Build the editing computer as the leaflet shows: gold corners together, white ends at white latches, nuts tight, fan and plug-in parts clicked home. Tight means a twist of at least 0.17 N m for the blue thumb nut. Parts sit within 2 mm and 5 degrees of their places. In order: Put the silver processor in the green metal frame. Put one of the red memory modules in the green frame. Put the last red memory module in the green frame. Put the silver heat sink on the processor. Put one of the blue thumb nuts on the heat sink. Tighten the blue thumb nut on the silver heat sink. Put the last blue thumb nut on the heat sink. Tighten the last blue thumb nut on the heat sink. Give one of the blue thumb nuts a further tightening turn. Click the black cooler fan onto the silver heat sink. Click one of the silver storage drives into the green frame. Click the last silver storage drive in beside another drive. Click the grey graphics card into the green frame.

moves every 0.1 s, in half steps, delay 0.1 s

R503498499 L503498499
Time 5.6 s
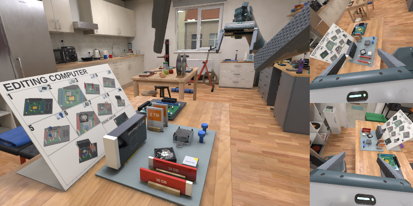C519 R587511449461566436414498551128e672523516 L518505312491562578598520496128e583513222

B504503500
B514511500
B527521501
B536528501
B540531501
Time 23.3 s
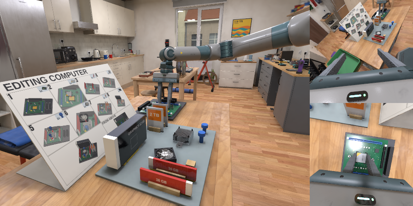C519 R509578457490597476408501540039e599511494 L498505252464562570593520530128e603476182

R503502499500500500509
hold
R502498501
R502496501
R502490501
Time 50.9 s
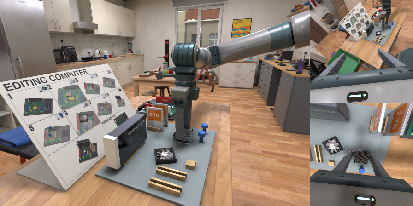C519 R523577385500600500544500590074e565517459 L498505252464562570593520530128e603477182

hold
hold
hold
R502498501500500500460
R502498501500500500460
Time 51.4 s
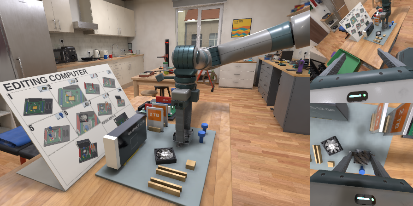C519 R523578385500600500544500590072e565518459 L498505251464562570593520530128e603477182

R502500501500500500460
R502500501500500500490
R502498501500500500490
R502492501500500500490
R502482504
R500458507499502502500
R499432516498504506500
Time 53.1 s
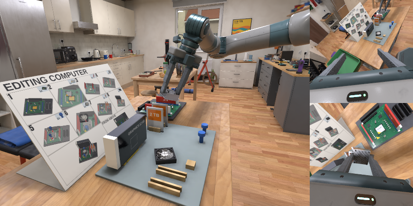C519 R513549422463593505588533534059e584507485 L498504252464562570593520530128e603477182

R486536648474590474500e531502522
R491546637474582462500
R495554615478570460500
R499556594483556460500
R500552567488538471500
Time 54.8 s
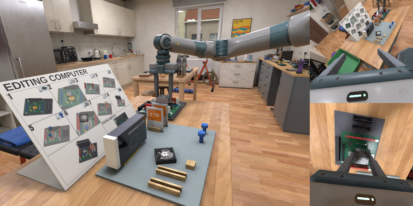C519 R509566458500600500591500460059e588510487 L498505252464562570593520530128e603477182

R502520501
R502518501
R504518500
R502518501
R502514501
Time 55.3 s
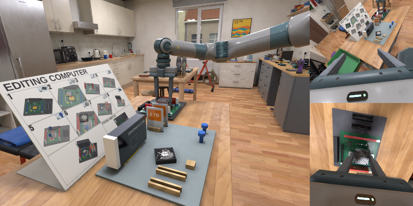C519 R509570458500600500591500460059e589512487 L498505252464562570593520530128e603477182

R502508501
hold
hold
R502500501500500500511
hold
hold
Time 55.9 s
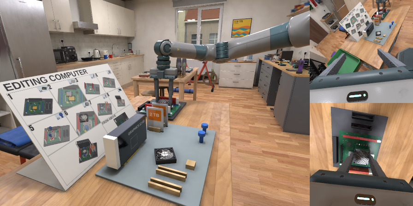C519 R509572458500600500591500460068e589513487 L498505252464562570593520530128e603477182

hold
hold
R504492500
R504484500
R503466502
R503450499
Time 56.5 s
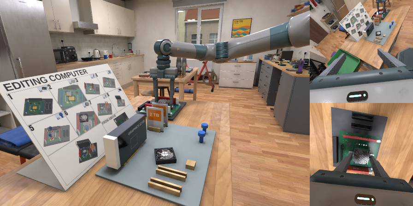C519 R509571458500600500591500460070e589513487 L498505252464562570593520530128e603477182

R505434492501492506500
R511424483504482509500
R516424468509464520500
R523432453515444529500
R532450435523422534500
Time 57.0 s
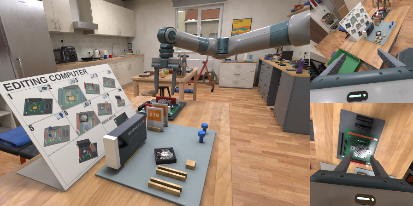C519 R511557454492600502595508471070e590508489 L498505252464562570593520530128e603477182

R537466419530404535500
R543482411536392530500
R546492406538384522500e512496508
R551498402538380510500e497490501
R555502400539378501500e482488491
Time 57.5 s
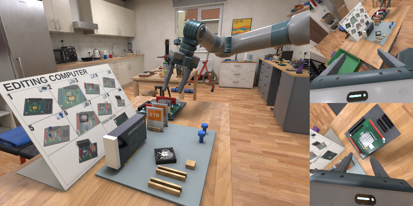C519 R518552437466594510586527544070e596506493 L498505251464562570593520530128e603477182

R557508399538378493500e470486483
R559514400536378485500e460488477
R561518401532380476500e446484466
R563522401528380468500e439488458
R567528403522384462500e432486450
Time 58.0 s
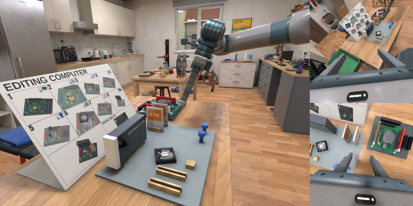C519 R530554416467594504520503598070e590504490 L498505252464562570593520530128e603477182

R566536407518390457500e430496443
R562542418512406458500
R553544432506422461500
R538542451502446471500
R528536468500466481500
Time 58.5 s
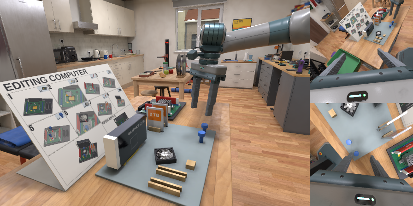C519 R542562399494600501451496587070e577503479 L498505251464562570593520530128e603477182

R518526483499482490500
R509514494
hold
hold
R502500501
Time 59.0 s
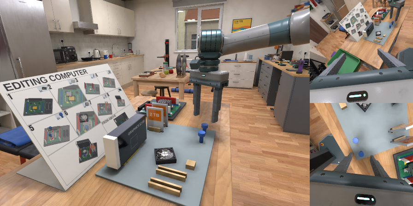C519 R544567396500600500441500581070e574506475 L498505252464562570593520530128e603477182

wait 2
R502504501499500502472
R502510501
R502520501
R502528501500502500500
R503534502
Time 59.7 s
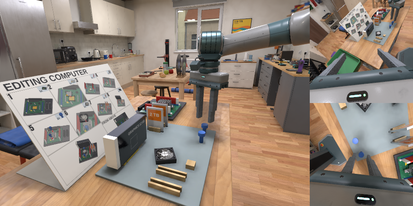C519 R544569395500600500441500581042e574507475 L498505251464562570593520530128e603477182

R504534500
R502526501
R502518501
R502508501
hold
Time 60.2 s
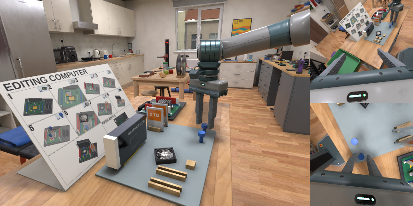C519 R544575395500600500442500581042e575511475 L498505252464562570593520530128e603477182

hold
hold
R502498501500500500460
R502498501500500500460
R502498501500500500466
hold
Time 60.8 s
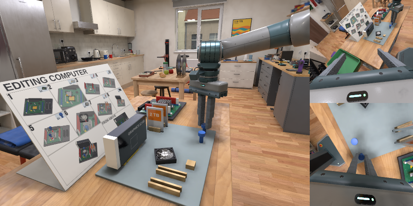C519 R544575395500600500442500581023e575511475 L498505252464562570593520530128e603477182

R502494501
R502488501
R502476501
R502460504
R497442508500494504500
R491426518499486509500
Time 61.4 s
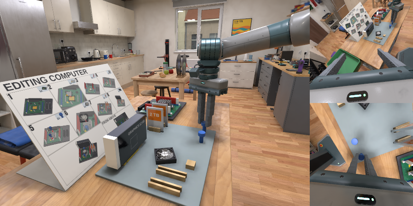C519 R544573395500600500442500581023e574510475 L498505252464562570593520530128e603477182

R477416533502470515500
R463416550505454522500
R450424568511434531500e536440547
R437438583519416538500e553444558
R431452593527402539500
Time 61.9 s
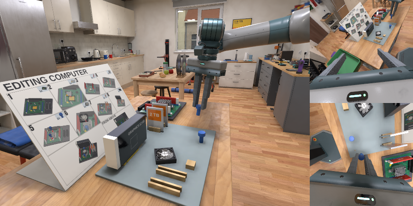C519 R538557402488599501425491565023e578499481 L498505251464562570593520530128e603477182

R430462598536396533500
R431470601543392525500
R431478601547390516500
R434484600551390506500e542456531
R438488598549394498500e533456523
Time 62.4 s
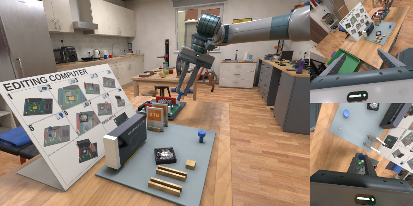C519 R525549420466594505406466503023e590491492 L498504252464562570593520530128e603477182

R441490595546398491500e522460514
R446496591541400484500e513474509
R450500589538402477500e502478501
R454504582530406472500e487480491 Le500502500
R457506579522410466500
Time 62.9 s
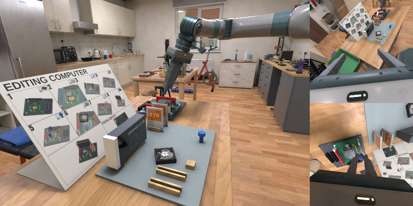C519 R511548441466594508437484424023e595484495 L498505251464562570593520530128e603476182

R459514576515412462500
R460528577508414458500
R465540570501422461500
R472552558497436467500
R480554542496456476500
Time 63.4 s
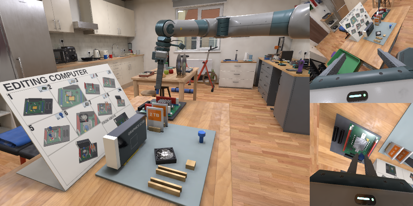C519 R502551455486599504487502401023e587482490 L498505252464562570593520530128e603476182

R490552527499474487500
R496538514
R501524506501494498500
R502510504500498500500
hold
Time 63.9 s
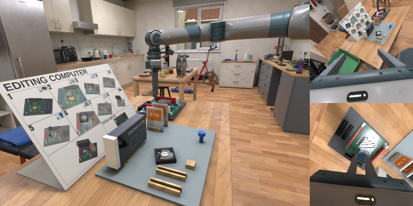C519 R499562462500600500513500401023e581487485 L498505252464562570593520530128e603476182

hold
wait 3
R504502500
R504506500
R503512502
R503518502501500498500
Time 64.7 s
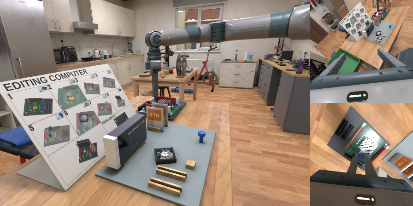C519 R499563462500600500513500401023e581487485 L498505252464562570593520530128e603476182

R503520502
R504520500
R503516502
R503516502499506502500
R502508501499536502500
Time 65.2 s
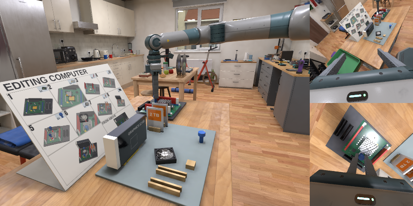C519 R499566462501600501513501401023e581489484 L498505251464562570593520530128e603476182

R502502501499572502500
R500502500500608500500
R500502500500628500500e496498495
R500502500500640500500 Le498514499
R500502500500644500500
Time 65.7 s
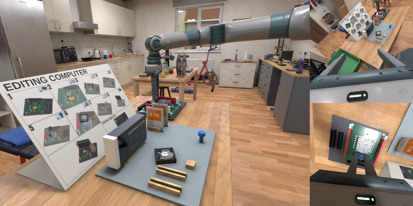C519 R499567462501600500463500407023e581490484 L498505252464562570593520530128e603476182

R502502501502644501500
R502502501502644501500
R501502503502644501500
R501502503500646500500e493498496
R501500503500646500500 Le497504501
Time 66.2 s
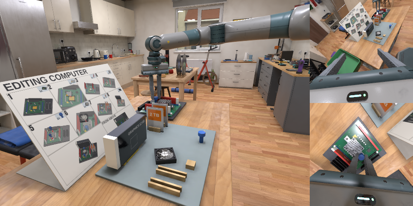C519 R499567462500600500402500482023e581490484 L498505251464562570593520530128e603477182

R501500503500646500500
R501500503500646500500
R501500503500644500500
R501500503500644500500
R501500503502644501500
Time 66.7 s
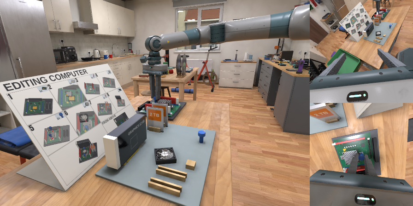C519 R499567462500600500435500576023e581489484 L498505252464562570593520530128e603477182

R502500501502644501500
R502500501502644501500
R502500501500644500500
R503500502500644500500
R503500502500644500500e495498497
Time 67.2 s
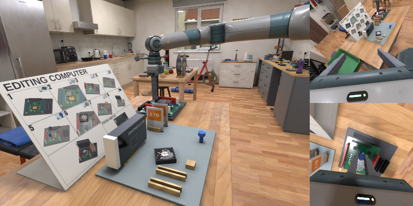C519 R499567463500600500531500595023e581489485 L498505252464562570593520530128e603477182

R503500502501644498500
R502500501501644498500
R502500501501644498500
R502500501501644498500
R502500501501644498500
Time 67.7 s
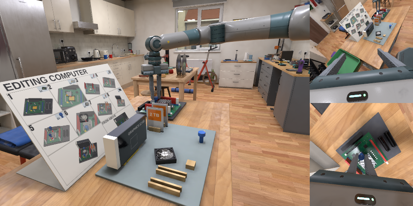C519 R499567463500600500597500522023e581489485 L498504252464562570593520530128e603477182

R502500501501644498500
R502500501500636500500e492496495
R502500501500624500500
R502500501500590500500
hold
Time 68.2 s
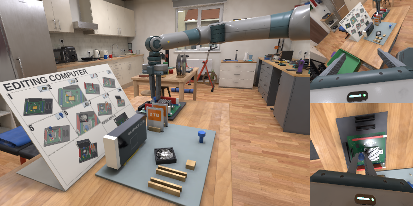C519 R499567463500600500572500431023e581489485 L498505252464562570593520530128e603477182

R502500501500520500500
hold
hold
hold
R500498500500464500510
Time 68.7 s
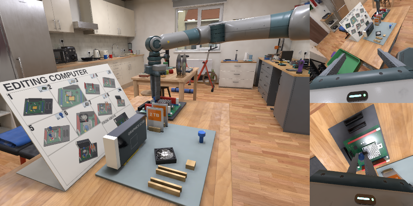C519 R499567463500600500555500416023e581488485 L498505252464562570593520530128e603477182

R500496500499426502509
R502494501499388502500
R503494502499366502500
R503496502500356500500
R502498501500350500500
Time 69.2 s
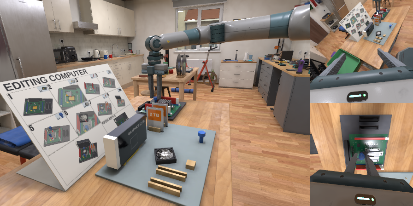C519 R499567462500600500589500455032e581489485 L498505252464562570593520530128e603477182

R502500501500350500500
R502500501500348500500e498498496
R502498501499350502500
R502496501499350502500
R503498502499350502500
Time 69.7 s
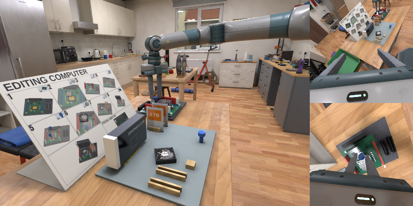C519 R499567463500600500582500557032e581489484 L498505252464562570593520530128e603477182

R503500502500348500500
R502500501500348500500
R503498499500348500500
R503498499499350502500
R503498499499350502500e498496499
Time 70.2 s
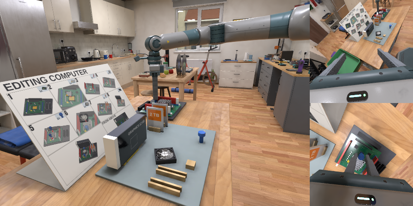C519 R499567463500600500488500599032e581489484 L498505252464562570593520530128e603477182

R503498502499350502500 Le494508501
R502498501500348500500
R503498502500348500500
R503500502500348500500
R503500502500350500500
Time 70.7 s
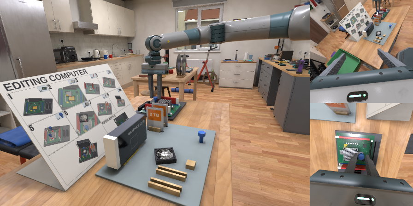C519 R499567462500600500407500537032e581489485 L498505252464562570593520530128e603477182

R502498501500350500500
R502498501500350500500
R502498501500350500500
R502498501500350500500e498498496
R502498501500350500500
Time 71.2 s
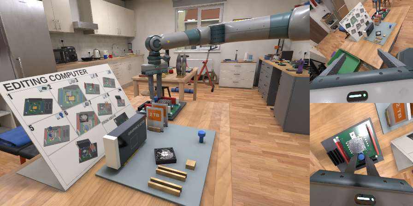C519 R499567463500600500424500436032e581490485 L498505252464562570593520530128e603477182

R503498499500360500500
R503498499500378500500
R502498501500418500500
R502498501500456500500
hold
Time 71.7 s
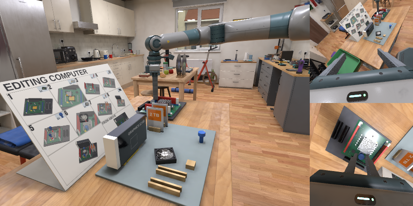C519 R499567462500600500506500400032e581489485 L498505252464562570593520530128e603476182

hold
hold
hold
R503500502499536502468
R503500502500574500500
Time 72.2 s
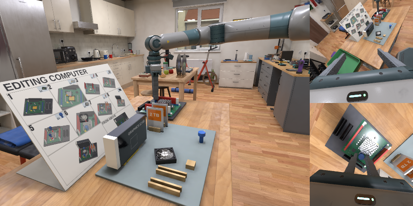C519 R499567462500600500512500401032e581489484 L498505252464562570593520530128e603476182

R503500502500612500500
R503500502500634500500e493496496
R504500500500646500500
R503500499500650500500
R503500499500650500500
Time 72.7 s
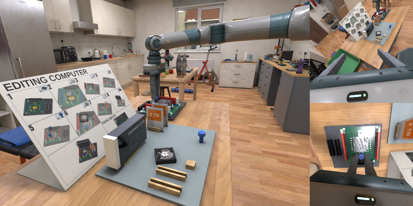C519 R499567463500600500435500424022e581489485 L498505252464562570593520530128e603477182

R503500499500650500500
R503500499500650500500
R503500499500652500500
R503500499500652500500
R501500498499652502500e493498496
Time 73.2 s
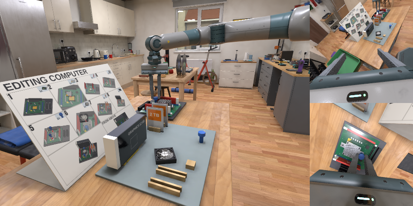C519 R499567463500600500402500522023e581489485 L498505252464562570593520530128e603477182

R500500500499650502500
R500500500499650502500
R500500500499650502500
R500500500499652502500
R500500500499652502500
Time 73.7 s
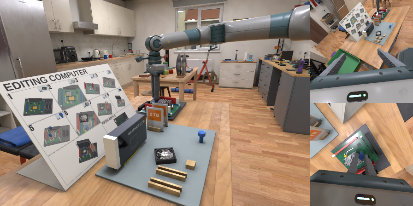C519 R499567463500600500473500596023e581489485 L498505252464562570593520530128e603477182

R499500502500652500500e498498496
R499500502500650500500
R499500502500650500500
R499500502502650501500
R501500503502652501500
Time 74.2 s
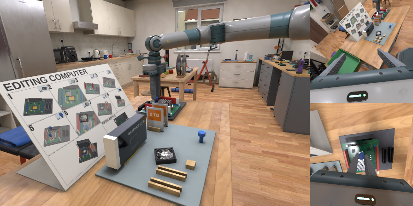C519 R499567462501600499572500570023e581489484 L498505252464562570593520530128e603476182

R501500503502652501500
R501500503500652500500e493498496
R501500503500652500500
R501500503500650500500
R501500503500638500500
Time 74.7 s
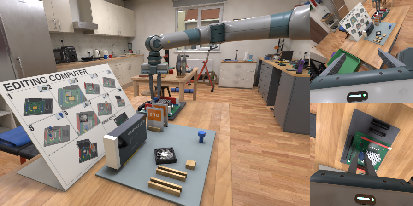C519 R499567462500600500598500480023e581489485 L498505251464562570593520530128e603476182

R502500504500622500500
R503500502500582500500
R503500502500544500500
hold
hold
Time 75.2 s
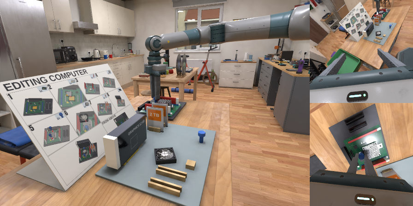C519 R499567462500600500556500417023e581489485 L498505251464562570593520530128e603476182

hold
hold
R503500502500464500510
R503498502500426500509
R503498502500388500500
R502496501500368500500e492496495
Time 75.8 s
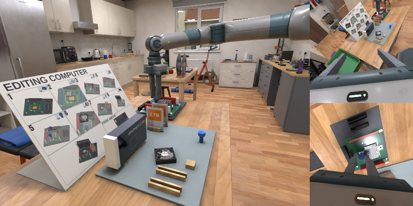C519 R499567462500600500568500427032e581489485 L498505252464562570593520530128e603476182

R502498501500356500500
R500498500500350500500
R502498501500350500500
R502496501499350502500
R503498502499350502500
